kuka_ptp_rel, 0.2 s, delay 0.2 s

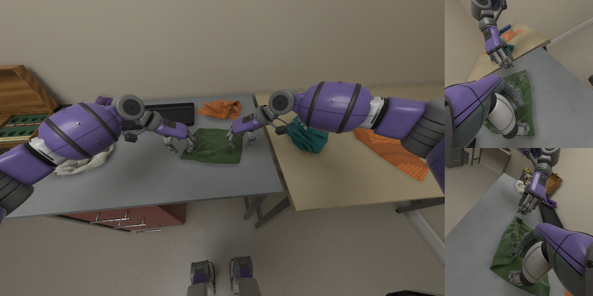R joints 93 48 -93 96 99 -45 -35, 473 -104 883, -6 0 -100, 26 96 -2, 33, tips 15 23 124, 24 71 125, 7 71 125, -10 40 66. L joints 75 45 -65 91 93 -63 -47, 474 118 879, -6 0 -100, -14 99 1, 34, tips 15 -22 124, 24 -71 125, 6 -71 125, -10 -40 66. Torso joints 465. Base. Head -5 55. Camera 142 -6 1342, 57 -5 -82, -9 -100 0

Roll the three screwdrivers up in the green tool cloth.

R: PTP_REL {A1 -0.14, A2 0.07, A3 0.35, A4 -0.80, A5 -0.15, A6 0.26, A7 -1.21}
R: GRIP(33.9)
L: PTP_REL {A1 -0.89, A2 -1.30, A3 -0.82, A4 0.81, A5 -2.26, A6 1.34, A7 0.16}
L: GRIP(34.8)
